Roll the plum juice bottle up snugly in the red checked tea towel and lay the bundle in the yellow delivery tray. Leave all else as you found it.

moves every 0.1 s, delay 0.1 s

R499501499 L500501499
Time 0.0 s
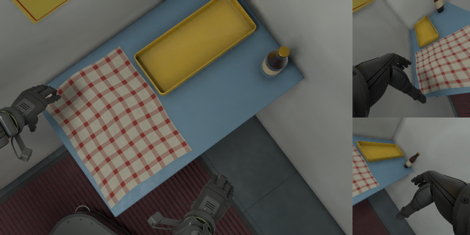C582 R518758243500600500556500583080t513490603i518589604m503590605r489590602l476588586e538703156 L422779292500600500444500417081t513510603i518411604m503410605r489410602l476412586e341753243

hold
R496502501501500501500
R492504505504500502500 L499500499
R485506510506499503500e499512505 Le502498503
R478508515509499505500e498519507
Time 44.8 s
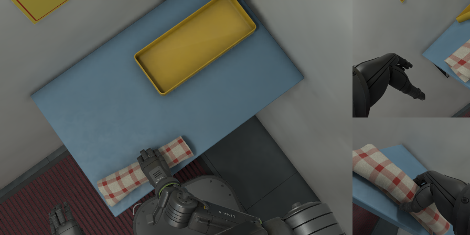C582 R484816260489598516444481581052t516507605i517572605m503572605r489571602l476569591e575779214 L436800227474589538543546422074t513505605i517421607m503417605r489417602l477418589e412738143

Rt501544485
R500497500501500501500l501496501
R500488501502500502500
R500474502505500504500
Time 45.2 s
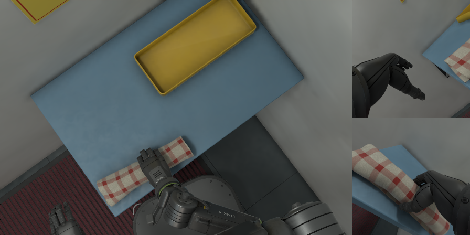C582 R484815260489598517444480580052t516507605i517572605m503571605r489571602l477568592e575779214 L436800227474589538543546422074t513505605i517421607m503417605r489417602l477418589e412738143

R500459503508500505500i500473495l500498500
R503450509510500507500m501485497 Li501496498
R509445520510500507500t500545485e509500510
R518454535509499506500l500498500
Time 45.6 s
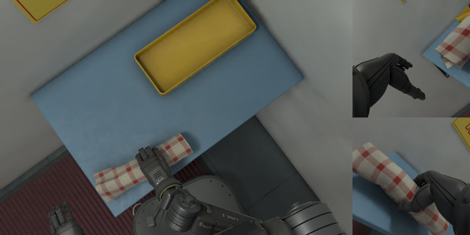C582 R484801262483595525446469578052t517507605i517572605m503571606r489570602l477568592e577779213 L436800227474589538543546422074t513505605i518421607m503417605r489417602l477418589e412738143

R526469548506499504500
R531485557504499503500l500497500
R533494561503499502500
R534498562
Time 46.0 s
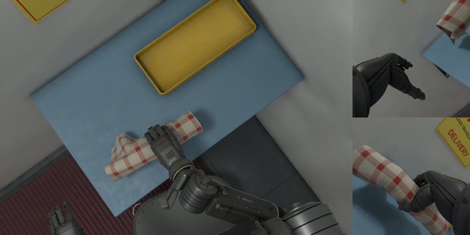C582 R492794279479593530446463576052t517507605i517572605m503571606r489570602l477567592e585778225 L436800227474589538543546422074t513505605i518420607m503417605r489417602l477418589e412738143

R534499563502499501500l500497500e531487549
R534499563502499501500e532483549
R534499563502499501500t500545485e532480548
R535499563502499501500r500495500l501497500
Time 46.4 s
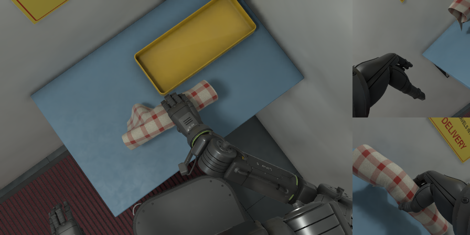C582 R502793299477592531445461574052t517507605i517572605m503571606r489570602l476567591e595774240 L436800227474589538543546422074t513505605i518420607m503417605r489417602l477418589e412738143

R535498562
R535498562502499501500
R535498562502499502500r501494499
R534498560
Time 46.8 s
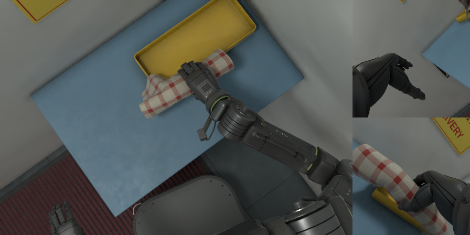C582 R513793320476592532444460573052t518507605i517572605m503571606r489570602l477567591e602766252 L436800227474589538543546422074t513505605i518420607m503417605r489417602l477418589e412738143

R532498557
R528497549501499501500l500497500
R522498539
R515498526
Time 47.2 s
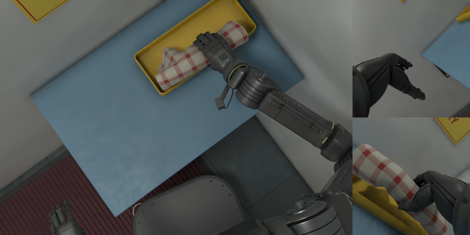C582 R522793337474591532444459572052t518507605i517572605m503571606r490569602l477566591e606759262 L436800227474589538543546422074t513505605i518420607m503417605r489417602l477418589e412738143

R508498513501500500500l500496500
hold
R501499500
hold
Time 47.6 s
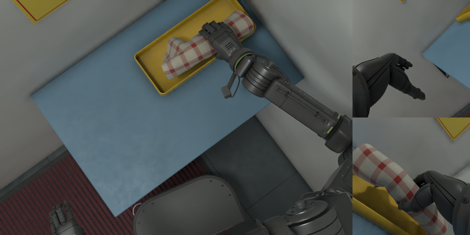C582 R523793341474591533444458571052t518507605i517572605m503571606r490569602l476565591e607757264 L436800227474589538543546422074t513505605i518420607m503417605r489417602l477418589e412738143

hold
hold
hold
R500499498
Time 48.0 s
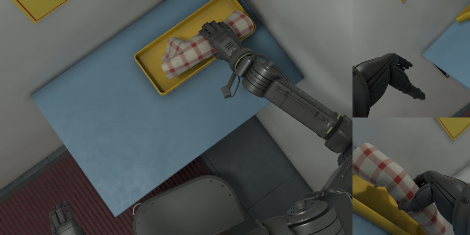C582 R523793341474591533444458571052t518507605i517572605m503571606r490569602l476565591e607757264 L436800227474589538543546422074t513505605i518419607m503417605r489417602l477418589e412738143

R500499497
Li500498499
Rl501496500 Li500498499
Rm500485497 Li500497499
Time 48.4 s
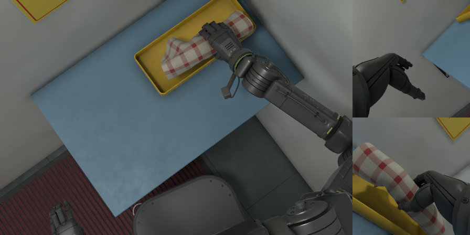C582 R523793340474591533444458571052t518507605i517572605m503571606r490569602l476565591e607757264 L436800227474589538543546422074t513505605i518420607m503417605r489417602l477418589e412738143

hold
R500499499l500497500
hold
hold
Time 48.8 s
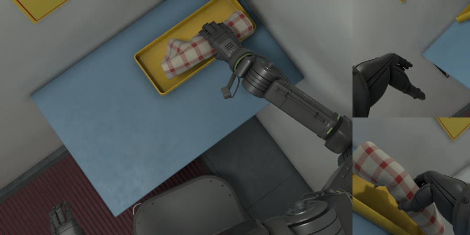C582 R523793340474591533444458571052t519507605i517572605m502571606r490569602l477564591e607757264 L436800227474589538543546422074t513505605i518420607m503417605r489417602l477418589e412738143

Rl500498500
hold
hold
hold
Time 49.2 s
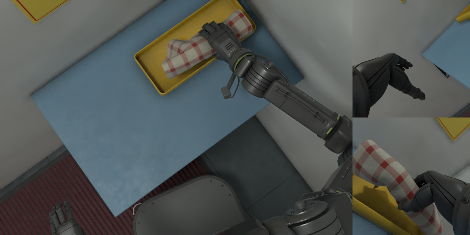C582 R523793340474591533444458571052t519507605i517572605m502571606r490569602l477564591e607757264 L436800227474589538543546422074t513505605i518420607m503417605r489417602l477418589e412738143

hold
Rl500499500
hold
hold
R500507499
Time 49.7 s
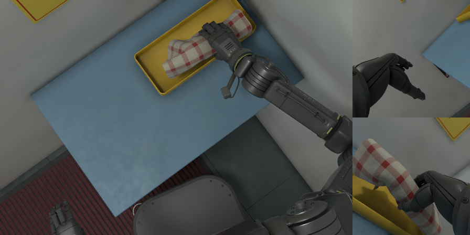C582 R523793340474591533444458571052t519507605i517572605m502571606r490569602l477564591e607757264 L436800227474589538543546422074t513505605i518420607m503417605r489417602l477418589e412738143

R499516501
R496525504499500499500
R494529509498500498500
R490528514497500497500
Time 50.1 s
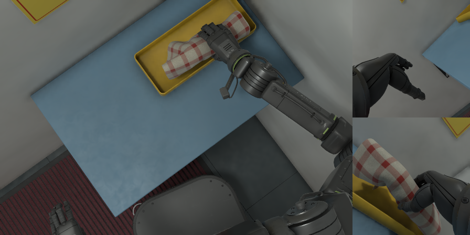C582 R522799342475591532444459572052t519507605i517572605m502571606r490569602l477564591e604760264 L436800227474589538543546422074t513505605i518420607m503417605r489417602l477418589e412738143

R488526517496500497500
R486523519496500497500
R486521519496500496500
R488519516496500497500
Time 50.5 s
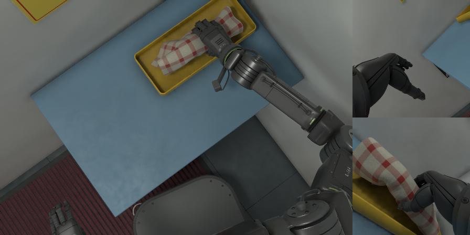C582 R519807347477593528443464573052t519507605i517572605m502571606r490569602l477564591e598761268 L436800227474589538543546422074t513505605i518419607m503417605r489417602l477418589e412738143

R491518512497500497500
R495517507498500498500
R497515503498500498500
R499510501l501497500
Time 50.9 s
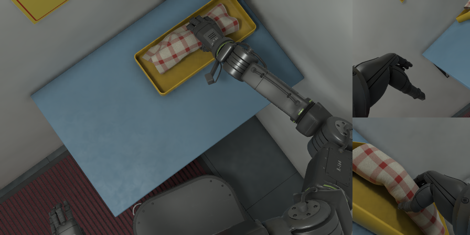C582 R516813351481595525441468574052t519507605i516572605m502570606r490569602l476565591e590761273 L436800227474589538543546422074t513505605i518419607m503417605r489417602l477418589e412738143

Li500498499
Li500498499
R501501499r500495500 Li500498499
hold
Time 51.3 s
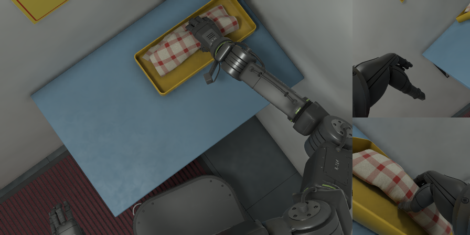C582 R515815351482595524441469575051t519507605i516572605m502570606r490568602l477565591e590762273 L436800227474589538543546422074t513505605i518421607m503417605r489417602l477418589e412738143

Li500496498
Rr500495500 Li500496498
R501500499500500501500 Li500496498
R501501500t500544486
Rt498534494i501482499m501493499r500500501l500502501
Rt495508502i501500502m501505500r500510501l500511500
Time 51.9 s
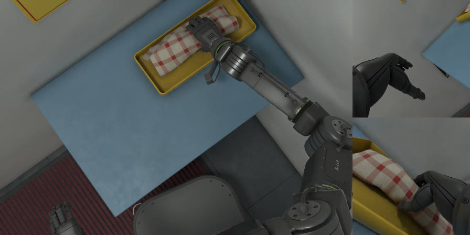C582 R516815351481595524441469575051t519507605i516572605m502570606r489568602l477565591e590762273 L436800227474589538543546422074t513505605i517421607m503417605r489417602l477418589e412738143

R500500499t494490501i501512500m501514500r500514500l500518496
Rt494485499i501513499m501514499r500516499l500515496
Rt496482497i500512498m500512499
Rt499491498i500504499m500504499
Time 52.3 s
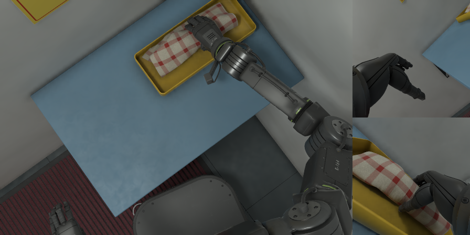C582 R516815351481595524441469575074t513498606i518584606m503584605r489583603l477583588e590762273 L436800227474589538543546422074t513505605i517420607m503417605r489417602l477418589e412738143

Rt500497499r500501500l500502499
R501500499t501501500m500499500
R501495499
R502488498
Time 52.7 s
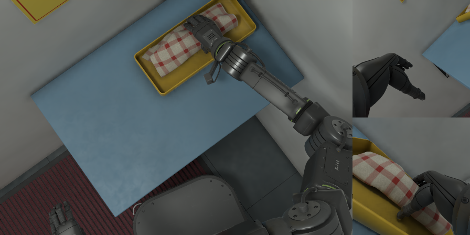C582 R516815351481595524441469575080t512493604i518586605m503586605r489586602l477585587e590762273 L436800227474589538543546422074t513505605i517420607m503417605r489417602l477418589e412738143

R504478496501501500500
R505471495501501501500
R507469496504502503500
R508471498506504504500e517496492
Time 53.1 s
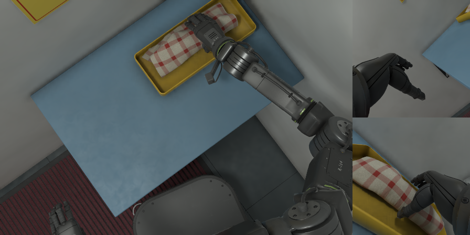C582 R517808350481595525442468575080t513493604i518586605m503586605r489586602l477585587e594760272 L436800227474589538543546422074t513505605i517420607m503417605r489417602l477418589e412738143

R508479499507504505500
R506485500506504504500
R504492500504502503500
hold
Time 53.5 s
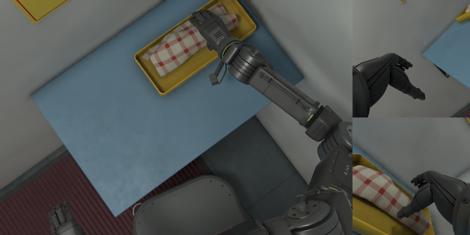C582 R519801350477592532447461575080t513493604i518586605m503586605r489586602l477585587e597761269 L436800227474589538543546422074t513505605i517420607m503417605r489417602l477418589e412738143

hold
hold
hold
Rt504501501i500502499
Rt527519501i501510496m500508500r500503499
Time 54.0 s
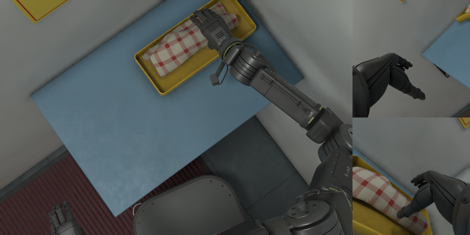C582 R519800350477591533447459575080t513493604i518586605m503586605r489586602l477585587e597761269 L436800227474589538543546422074t513505605i517420607m503417605r489417602l477418589e412738143

Rt546543491i503524487m500520497r499512497l498504498
Rt545566474i504530480m500533489r498520492l494510493 Li500497499
Rt517573461i504522484m500530486r497528484l491515487
Rt490558465m500519488r497524483l492514487
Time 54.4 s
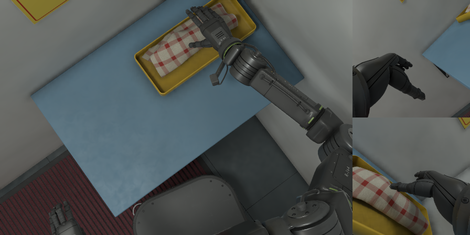C582 R519800350477591533447459575050t566553583i521615588m503617597r487606595l472593582e597761269 L436800227474589538543546422074t513505605i517420607m503417605r489417602l477418589e412738143

Rm500509492
Rt487513493i500501498m500507493r499507493
Rt493504498
R501505499i500500499l499501498
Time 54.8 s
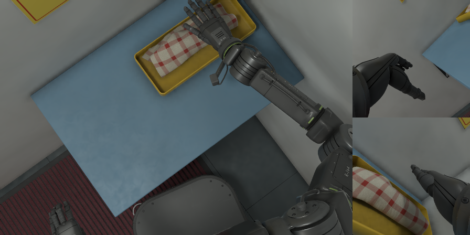C582 R519800350477591533447459575024t549586563i522617586m503628587r485621582l467602573e597761269 L436800227474589538543546422074t513505605i517420607m503417605r489417602l477418589e412738143

R502514498501500501500t498501499i500504495
R503526497t496502500
R505539496502500501500t499501500
R506545495502500501500t498501500
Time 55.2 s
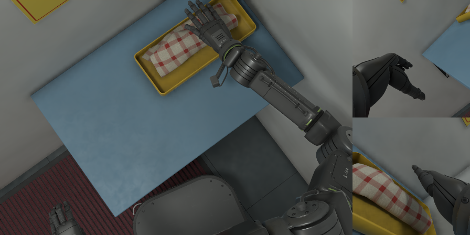C582 R520806349476591534448458574023t545587563i522618584m503629586r485622581l467601574e596763267 L436800227474589538543546422074t513505605i517420607m503417605r489417602l477418589e412738143

R505544496502500501500t501500499
R506537494t500500499i500499500
R508528489t501500500
R512518482i501502497
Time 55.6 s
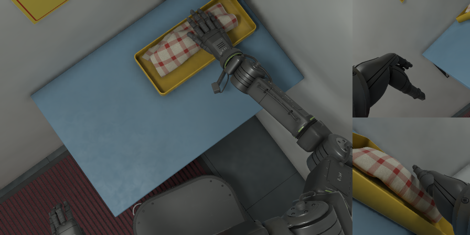C582 R521819348475590536448457573022t546588562i522616586m503629586r485622581l467601574e592768263 L436800227474589538543546422074t513505605i517420607m503417605r489417602l477418589e412738143

R517510476i501504495
R520505471i501504495l500502497
R523504469i501503496l500500499
R522504470i500499500l500501499
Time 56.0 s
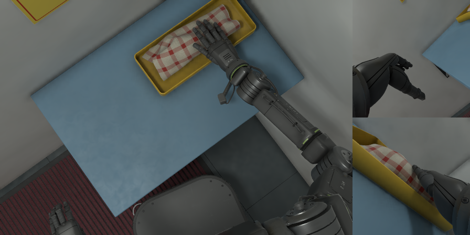C582 R527820340475590536448456573025t546587563i523620582m503629586r485622581l467603572e597769255 L436800227474589538543546422074t513505605i517420607m503417605r489417602l477418589e412738143

R519503473i500501498l499500499
R514504480i500501498l499501498
R509503488i499498501l499501498
Ri500500498r500499501l500500499
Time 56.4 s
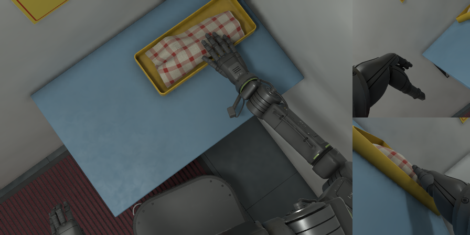C582 R532820332475590536448456573025t546587563i523622580m503629585r485623580l466604571e602768248 L436800227474589538543546422074t513505605i517420607m503417605r489417602l477418589e412738143

Ri499498501r500499502l500500501
Ri499498501
Ri499500497m501499501r500498503
Ri499499499
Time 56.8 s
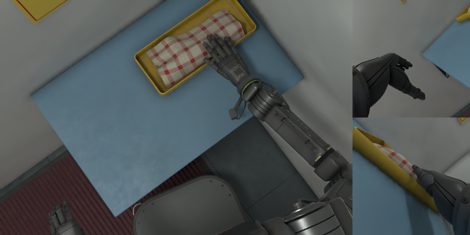C582 R532820332475590536448456573026t546587563i523622580m503629585r485623580l466604571e602768247 L436800227474589538543546422074t513505605i517419607m503417605r489417602l477418589e412738143

Ri500501496r499497503l500501499
Ri500500498m500499501
Ri500499501 Li500498499
Ri500498503r499496504 Li500498499
Ri500499504
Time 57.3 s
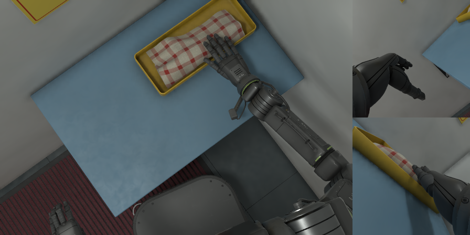C582 R532820332475590536448456573025t546587563i522621578m504630585r485623580l466605570e602768247 L436800227474589538543546422074t513505605i517420607m503417605r489417602l477418589e412738143

R500496500i500499503m500498502r500496505
R500488501i500498504r500496505
R497480505496500498500i500498503 Li500496498
R493474508493500495500i500500501m500501500
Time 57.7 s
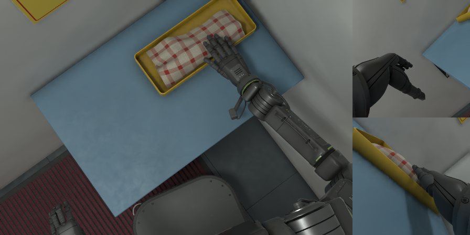C582 R532818332475590536448456573024t546587563i522620582m504628586r485620584l466605570e604767248 L436800227474589538543546422074t513505605i517421607m503417605r489417602l477418589e412738143

R489475512488500492500r500502498
R487480514484500489500
R487484515482499487500i500501498m500500499r500502497
R487486516481499487500
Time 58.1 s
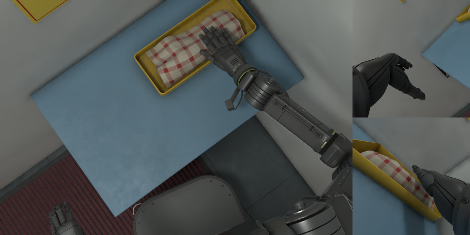C582 R529811336483596524445471578025t546587563i522621582m504629586r485621583l466605570e604760262 L436800227474589538543546422074t513505605i517420607m503417605r489417602l477418589e412738143

R487486515480499487500
R486486515480499487500i500501499m500499500
R486486515480499486500i501502498m500499500
R485486516481499486500i500501498
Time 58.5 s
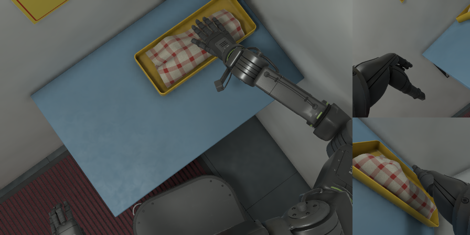C582 R525807340498600503442497581023t546587563i522620583m504626589r485621582l466605570e597756276 L436800227474589538543546422074t513505605i517420607m503417605r489417602l477418589e412738143

R485486516481499486500i500502498m500504495
R485486516481499487500i500501498
R486487514482499488500i500501498e458479535
R487489513483499488500m500503496e461474533
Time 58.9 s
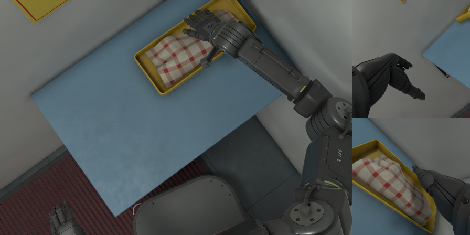C582 R521802345514597482443523579023t546587563i522620582m504626589r485621582l466605570e583752287 L436800227474589538543546422074t513505605i517420607m503417605r489417602l477418589e412738143

R490491510487499490500e467474529
R493493508490500492500m500499500e474478521
R496495505m500503497
R498498502497500498500
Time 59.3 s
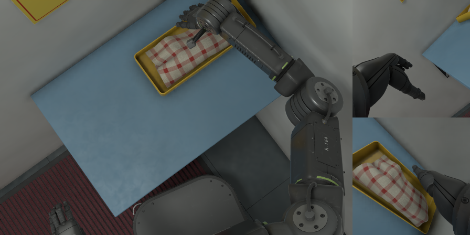C582 R518799347524591467446541573022t546587563i522619584m504625591r485621582l466605570e574745294 L436800227474589538543546422074t513505605i517420607m503417605r489417602l477418589e412738143

R500499501
R500500500m500500499
Rm500500499
hold
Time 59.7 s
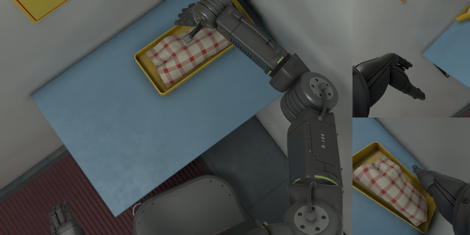C582 R517799348525591466446542573023t546587563i522619584m504627588r485621582l466605570e573745294 L436800227474589538543546422074t513505605i517420607m503417605r489417602l477418589e412738143

Rt502499500i500501498m500501498
Rt514488507i499496504m500498501r500499501
Rt519465522i498485513m500491507r501493507l501498503
Rt506440536i497476517m500478512r503487512l504493508
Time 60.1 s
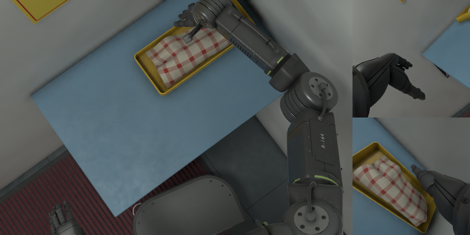C582 R517799348525591466446542573027t558577569i521613590m504621594r485620583l466604571e573745294 L436800227474589538543546422074t513505605i517419607m503417605r489417602l477418589e412738143

Rt472424537i497477514m500470511r504476517l507491510
Rt454432523m500477507r503479513l509486512
Rt459457508r502485507
Rt478477498m500495500r501490504
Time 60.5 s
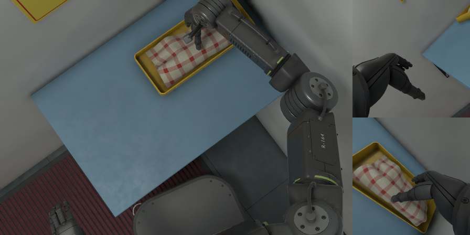C582 R517799348525591466446542573076t531504606i518590604m504594606r489597600l474593582e573745294 L436800227474589538543546422074t513505605i517419607m503417605r489417602l477418589e412738143

Rt489491497l501497502
R501504499t494502500i500495502m500493500r500492501l501496503
R503511497500501500500t495503501m500494500e504497502
R505519495t498504501r500495500e507496501
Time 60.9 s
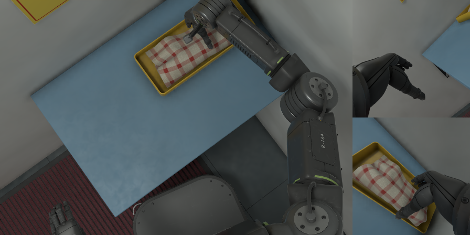C582 R517800348525591466446542573080t513493604i518586605m504586606r489586602l476586587e573745294 L436800227474589538543546422075t513505605i517419607m503417605r489417602l477418589e412738143

R507525493500502500500t499504501m500501500r500497500l500497501e509496501
R508528492t500514502i500495501m500499500l500498501e509497500
R508527491t500501500i500498500m500498500 Li501497499
R507524492t500508501i500498501
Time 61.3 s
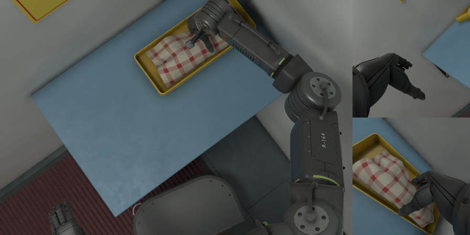C582 R519808346525591466447542574068t513502606i518581606m504585606r489584602l476583588e575745294 L436800227474589538543546422075t513505605i517419607m503417605r489417602l477418589e412738143

R506521492t500494499i500503499m499500500l500502499 Li500498499
R505518493t500495499i500501499m500499500l501500500
Rl501500500
Rl500499501
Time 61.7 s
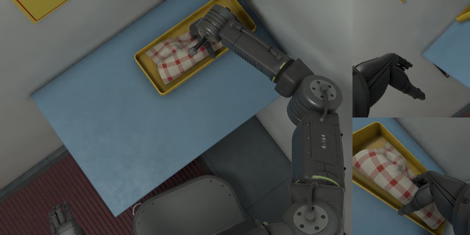C582 R521813344525591466447542574074t513497605i518584605m504583605r489583602l477584588e576746293 L436800227474589538543546422074t513505605i517420607m503417605r489417602l477418589e412738143

hold
Rm500501500
hold
Rt500501500i500497500m500498500r500498500l500498501
Rt500507500i500491500m500493500r500492500l500494503
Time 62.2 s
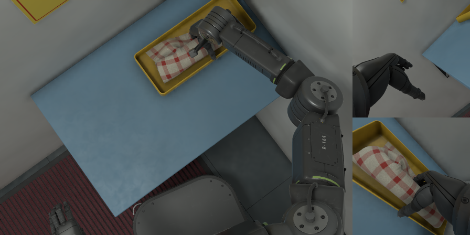C582 R521813344524591466447542574075t513496605i518583605m504582605r489583602l477582589e576747292 L436800227474589538543546422074t513505605i517420607m503417605r489417602l477418589e412738143

Rt500511500i500486500m500488500r500488500l500489503
Rt500511499i500486500m500488500r500488500l500489502
Rt500510499i500486500m500488500r500488500l500489501
Rt500511500i500494500m500489500r500490500l500496500
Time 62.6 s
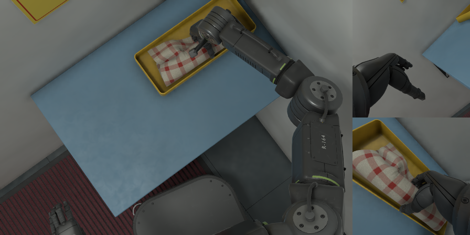C582 R521814343525591466447542574054t513504604i518571605m504571605r489570602l477569592e576747292 L436800227474589538543546422074t513505605i517420607m503417605r489417602l477418589e412738143

Rt500501500i500494500m500495500r500495500l500496500
Rt500507501i500498500m500499500r500495500
Rt500524498i500490499m500496499
Rt502539493i499483497m500491498
